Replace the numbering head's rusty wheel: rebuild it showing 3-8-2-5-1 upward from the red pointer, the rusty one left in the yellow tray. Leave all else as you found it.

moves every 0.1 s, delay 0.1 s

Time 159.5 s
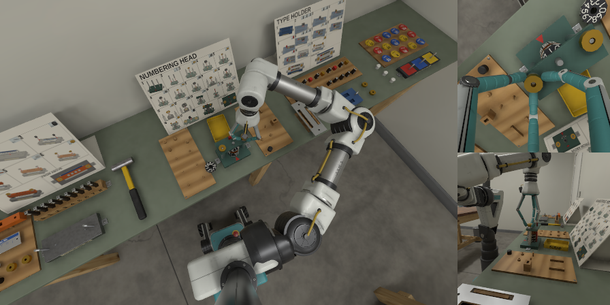C569 R517679336500600500423500563028t500480699i518511700m482510700e600635325

R500499499500545500500t500496500i504502500m496503500
R499499499500561500500e504497497
R499499498500568500500
R499499498500569500500t500499501e505495496
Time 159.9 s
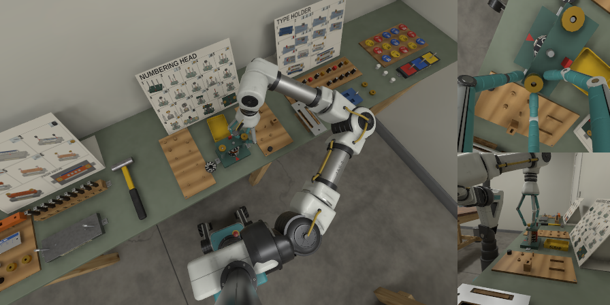C569 R517680336500600500470500595037t500476699i521513700m478513700e601634324

R500499498500570500500
R500498499500570500500t500499500
R499498499500570500500e504493496
R499498499500570500500
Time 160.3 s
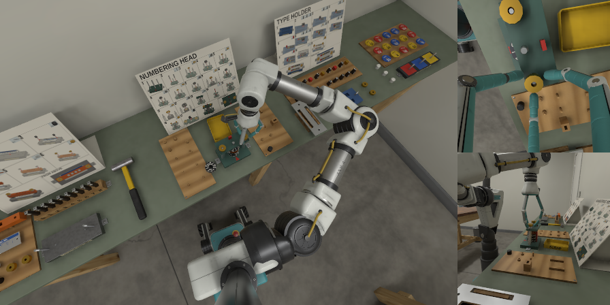C569 R517680336500600500548500588038t500475700i521513700m478513700e601632324

R499499498500570500500
R499499498500571500500
R499499498500571500500e503495497
R499499499500570500500
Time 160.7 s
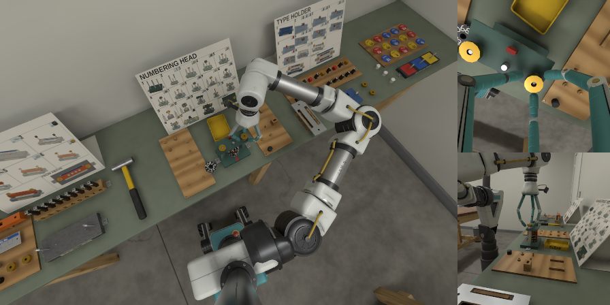C569 R517680336500600500593500536038t500475700i521513700m478513700e602631323

R499499499500570500500
R500499499500570500500
R500499499500570500500
R499498498500570500500
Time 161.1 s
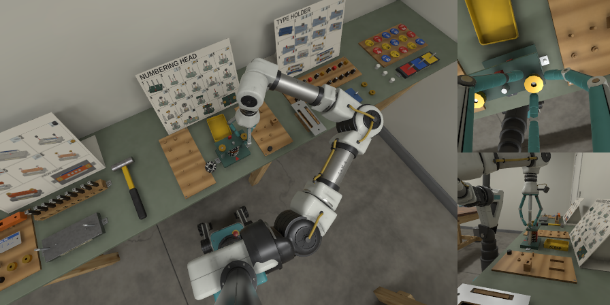C569 R517680337500600500586500449038t500475700i521513700m478513700e602629323

R499498498500570499500
R499499498500571499500e503490495
R499499499500571499500
R499499499501570500500
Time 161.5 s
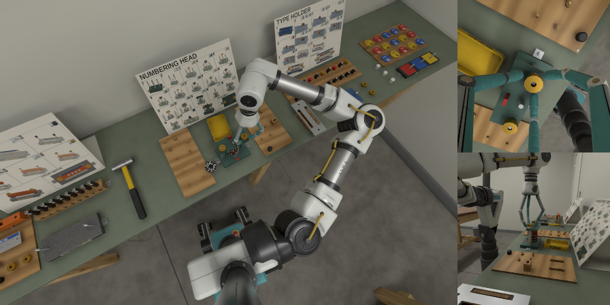C569 R517680336500600500532500405038t500475700i521513700m478513700e602627322

R499498498501570500500
R499499499500570500500e505496496
R500499498500570500500
R500499499500570500500
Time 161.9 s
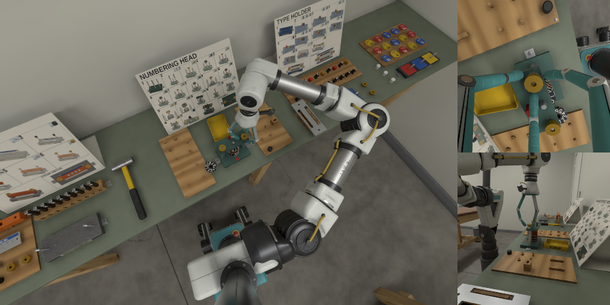C569 R517680336500600500454500411038t500475699i521513700m478513700e602624321

R499498499500570500500e504495496
R499498499500571500500
R499498499500567500500t500503500i497498500m503498500
R499499498500549500500t500505500i495497500m505497500
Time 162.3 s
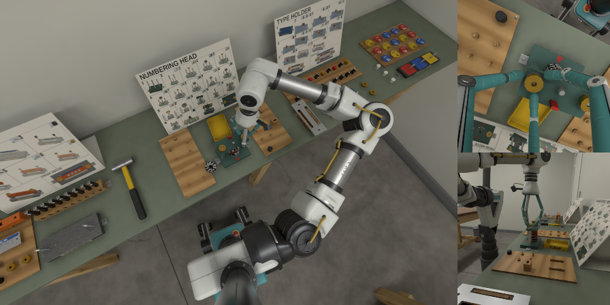C569 R517679336500600500404500471038t500475699i521513700m478513700e603622320

R499499498500527500500t500505500m505497500
Rt500505500i495497500m505497500
R500499499500503500500t500505500i495497500m505497500
R500499499t500501500i498499499m503498499
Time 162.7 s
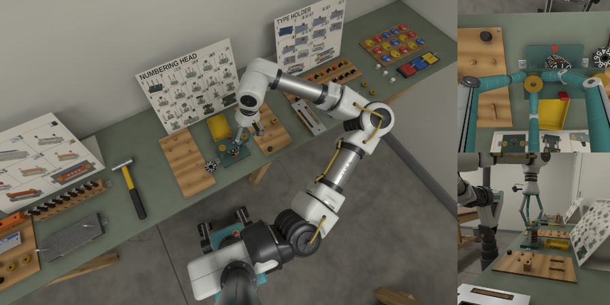C569 R517679336500600500400500504026t500481700i516510700m483510701e603621320

Rt500505498i493496497m508495497
Rt500509497i487492495m513491495
Rt500511496i485491494m515490494
R499499498500488500500e502499498
R499499498500466500500
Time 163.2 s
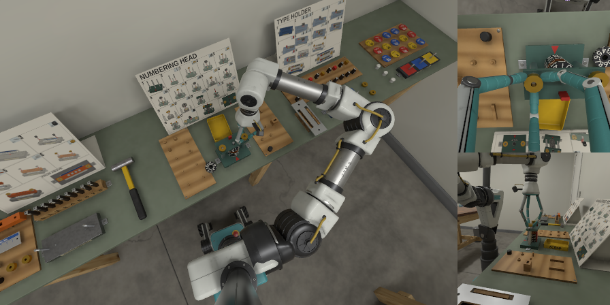C569 R517680336500600500400500504023t500482699i516509699m485510700e603621320

R499498498500445500500
R500498499500433500500i487491495
R500498499500428500500e502509502
R500498499501427500500
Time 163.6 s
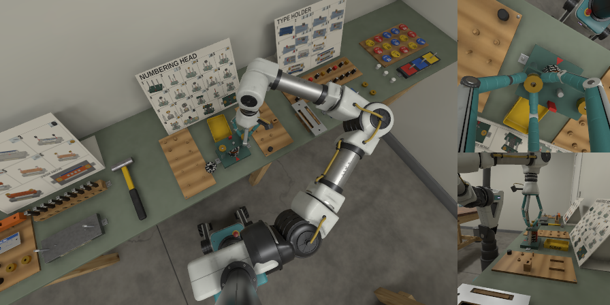C569 R517679336500600499421500439023t500482699i515510699m484509700e603623320

R499498499501427500500
R499498499500427500500e502506501
R499498499500427500500i488490495m515492494
R499498499500427500500
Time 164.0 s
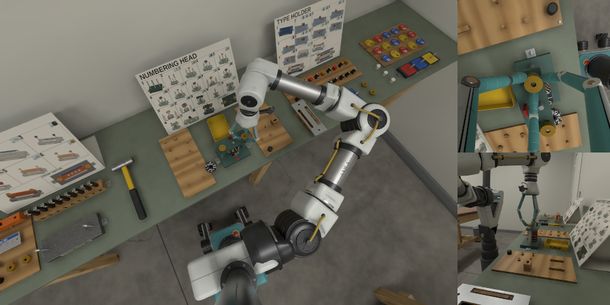C569 R517679336500600500493500400023t500482699i515510699m484509700e603625321

R499498499501427500500
R499498499501428500500e500507501
R499498499501428500500
R499498498500427500500
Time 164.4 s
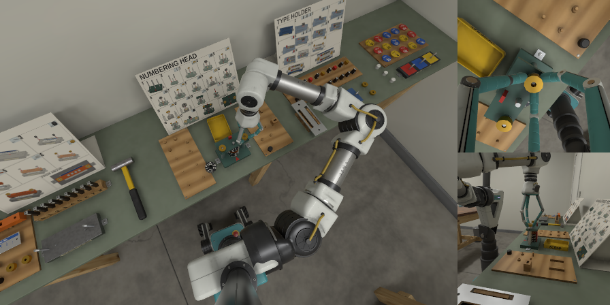C569 R517680336500600500568500427023t500482699i515510699m485510700e602627322

R499498499500427500500
R499498499500427500500e503507500
R499498499500427500500
R499498498500427500500
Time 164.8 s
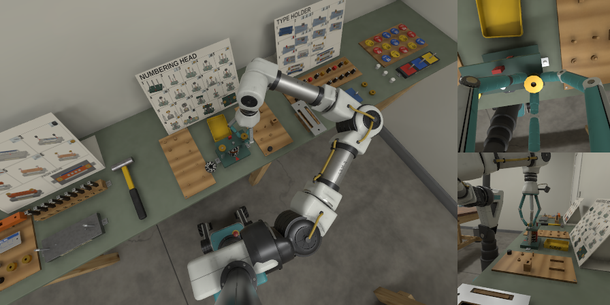C569 R517679336500600500600500491023t500482699i516509699m485510699e602629323

R499499498500427500500
R499499498500427500500e502506500
R499494498500440500500
R499485499500462500500m513490495
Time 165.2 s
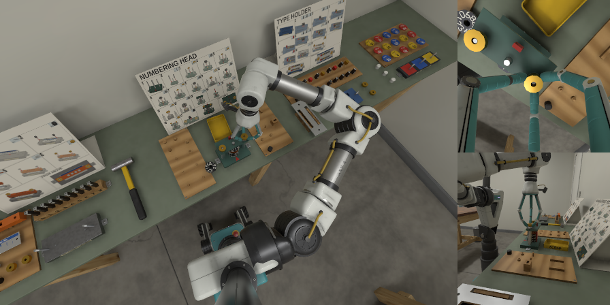C569 R517679336500600500568500574023t500482699i516509699m485510699e601631324

R507481506
R520482518500497500500
R534488531500503500500
R544493540500506500500
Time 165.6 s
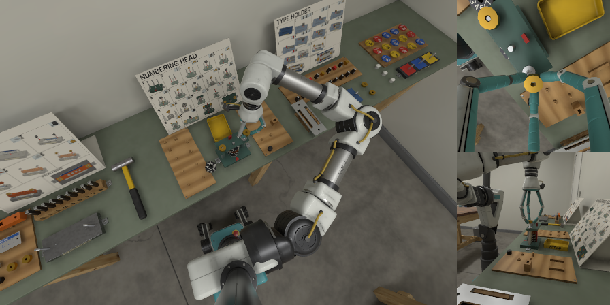C569 R522674342500600500557500582023t500482699i516509699m485509699e604631322

R549499544500506500500
R549505545501507500500
R545516541501506499500
R538530535501505499500
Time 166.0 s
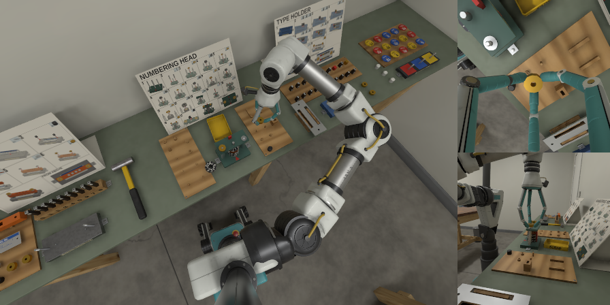C569 R536675355499600499562501578023t500482699i516509699m485509699e610633318

R527543525e516514488
R516551514
R507551506501501500500
R502545501
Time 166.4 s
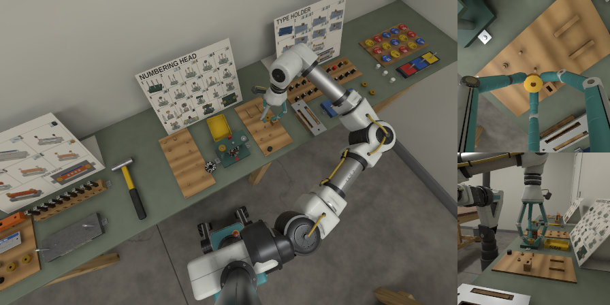C569 R545689363500600499565501576023t500482699i516509699m485509699e615638314

R500532499
R499517498
hold
hold
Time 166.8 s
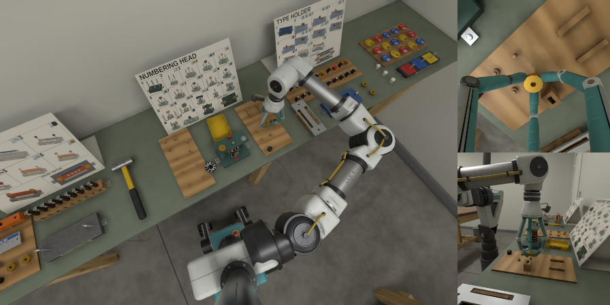C569 R545700364500600500566500576023t500482699i516509699m485509699e617642312

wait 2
R500499499
R500500499t500510497m513489495
R500502499
R500504498
R499505498
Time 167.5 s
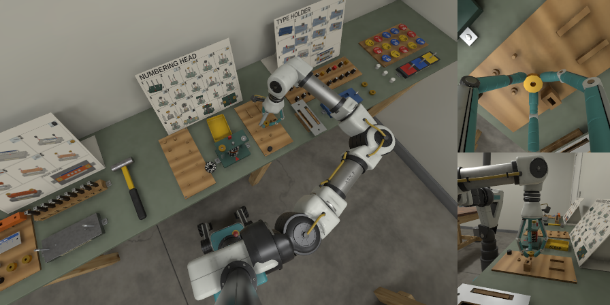C569 R545701364499600500566500576023t500481699i515508699m484508699e617642312

R499505498
R499507499
R500510499
R499512498
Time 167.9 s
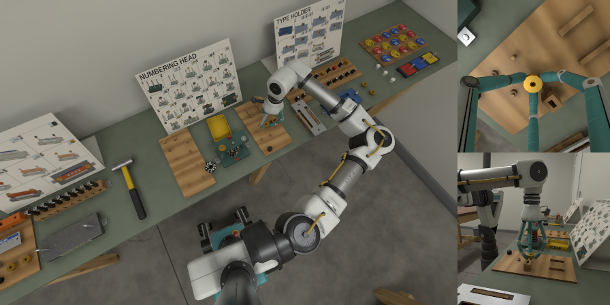C569 R545703364500600500566500575023t500481699i515509699m484508699e617643312

R499511498
R499507498
hold
hold
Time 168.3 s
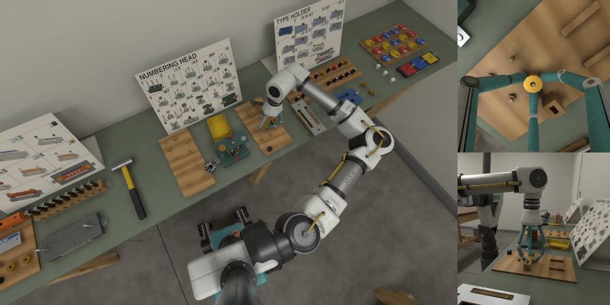C569 R545707363500600500566500576023t500481699i515509699m484509699e618644312

hold
Rt500508498i491494497m510493496
Rt500503499i497498499m503498499
Rt500499500i501500500m499500500
Ri501500500m499500500
Rt500498500i501500500m499500500
Rt500497500i502501500m498501500
Rt500495500i505503500m494503500
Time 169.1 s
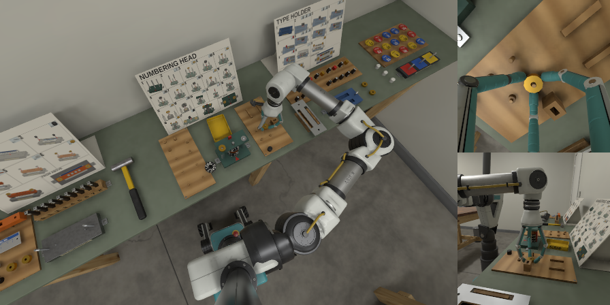C569 R545707363499600500566500576028t500479699i517510699m482510700e618644312

Rt500497500m494503500
Rt500498500m497502500
hold
R500497499
R500488499
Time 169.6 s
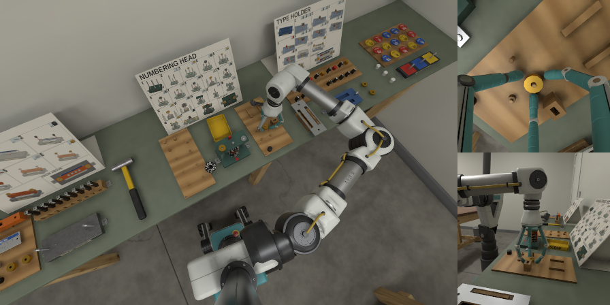C569 R545707363499600500566500576039t500474699i522513699m477513700e618644312

R500477499
R499461499
R498450498500502500500
R493440495500511500500e492481506
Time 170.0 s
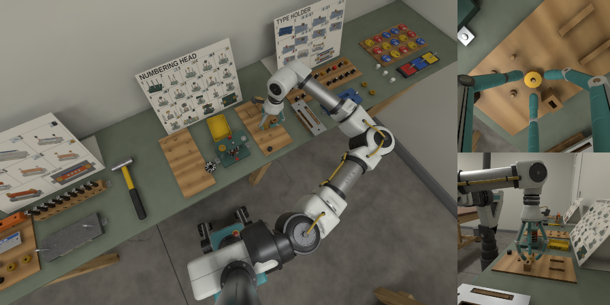C569 R546701364499600500566500575039t500474699i522513699m477513700e617643312

R488438490500523500500t500499501i501500500
R480446483500540499500
R473458478500554499500
R468473475499563500500
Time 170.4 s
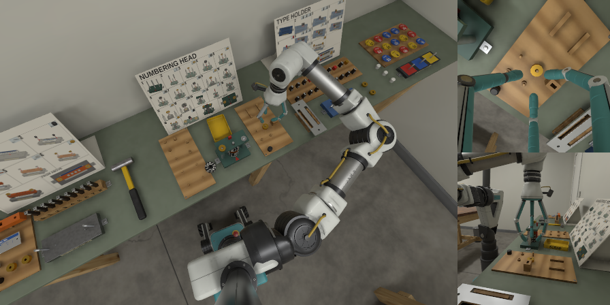C569 R542682361499600501580500559040t500473700i523513699m477513700e614636315

R466484473500567500500e486489510
R466492473500568500500e488490508
R467497473500569500500e486490509
R466498473500569500500e486491509
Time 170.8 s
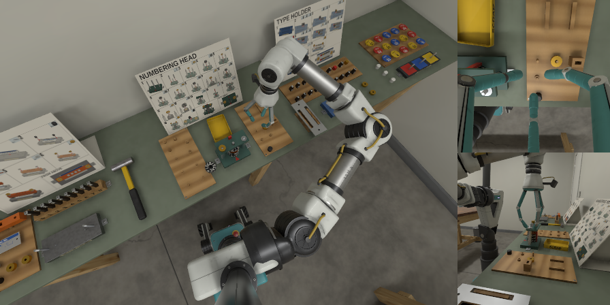C569 R531675352500600501598500481040t500473700i523513699m477513700e607630319

R467499473500569500500e485491509
R466499473500569500500e484489509
R466499473500569501500
R466499473500569501500
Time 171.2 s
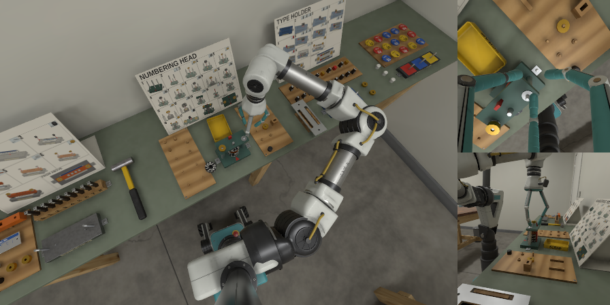C569 R520675344501600501555500417040t500473700i523513699m477513700e601627323

R467499473500570501500
R467499473499570500500e479486508
R467499473499570500500e479484507
R466498473500569500500e478481506
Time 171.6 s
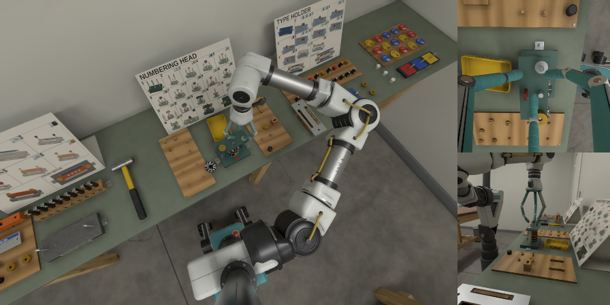C569 R509675335500600500479500402040t500473700i523513699m477513700e593622326

R466499473500568500500
R468500474500566500500
R471504476500561501500
R480511483500543501500
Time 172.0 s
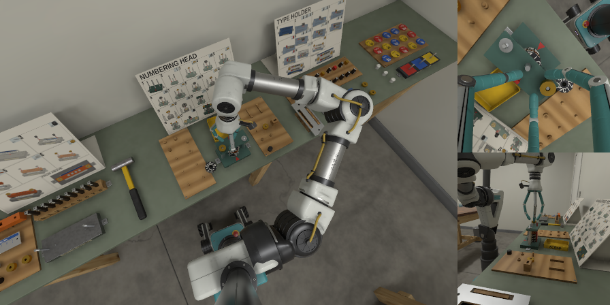C569 R499675327501600500417501444040t500473700i523513699m477513700e584615328

R489517490
R496515496
hold
hold
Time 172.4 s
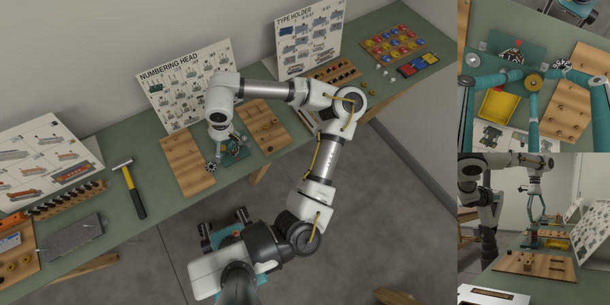C569 R495680323500600500405500470040t500473700i523513699m477513700e583616329

R500500498500500500500
hold
hold
R499499499
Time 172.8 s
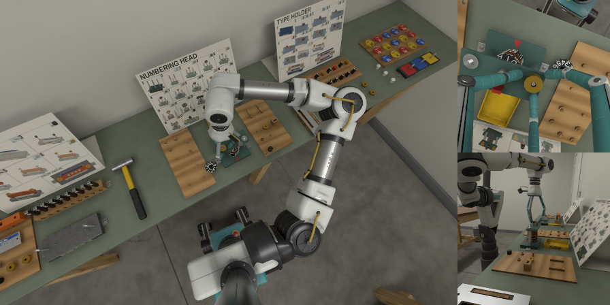C569 R495681323500600500405500470040t500473700i523513699m477513700e583616329

Rt500504500i498499500m503498500
Rt500506500i496498500m505497500
R499499499500499500500t500506500i496498500
Rt500506500i496498500m505497500
Rt500506500i496498500m505497500
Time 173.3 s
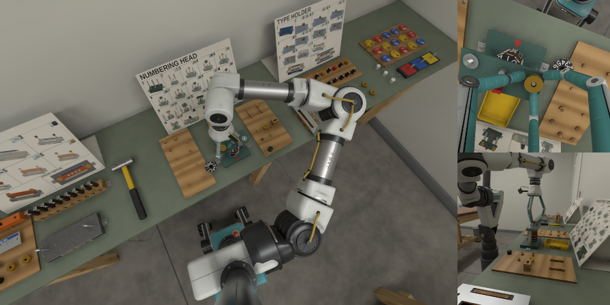C569 R495681324500600500405500469029t500480700i519511699m482510700e583616329

Rt500501499i496498500m505497500
Rt500504499i498499500m503498499
Rt500510497i491495497m510494496
Rt500516495i484491494m518490493
R499499498500488500500t500519493i479488491m522487490
R499498498500466500500e502505501
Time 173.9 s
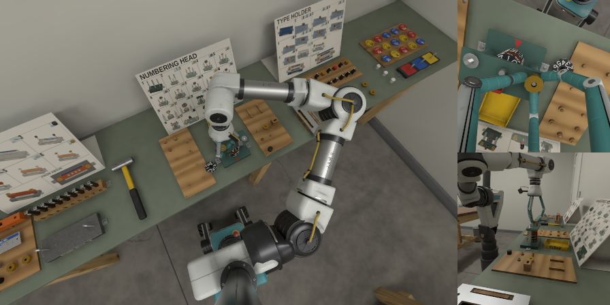C569 R495681324500600500405500469024t500482700i517509699m484509700e583616329

R499498498500446500500m522487491
R499498499500435500500i481489493
R499498498500431500500
R499498498501429500500e500511503
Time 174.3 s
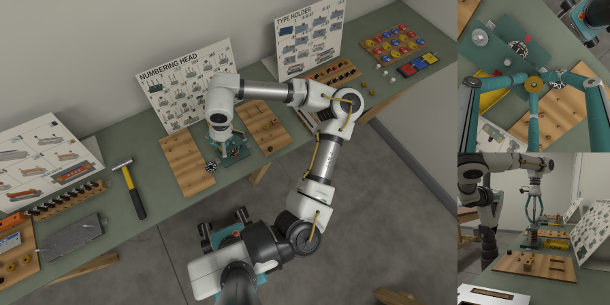C569 R495681324500600500438500422023t500483699i516509699m484509700e582620330

R499498498501429500500
R499498498501429500500
R499498498500429500500
R499498498500429500500
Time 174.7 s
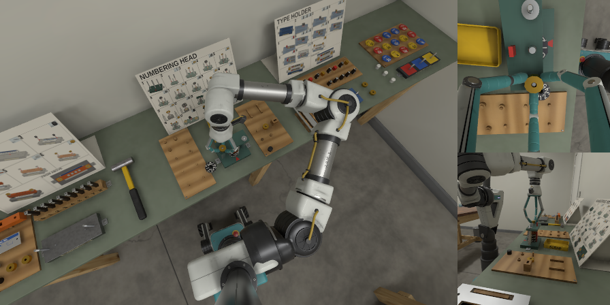C569 R495681324500600500514500401023t500483699i516509699m484509700e581623331

R499498498500429500500e500512503
R499498498500429500500
R500498498501429500500
R500498498500428500500e502511502
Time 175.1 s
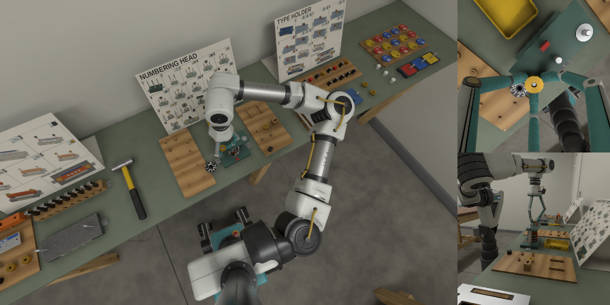C569 R495680323500600500582500442023t500483699i516509699m484509700e581627333

R500498498500428500500
R500498498500429500500
R500498498500429500500e504501499
R500498498501429500500
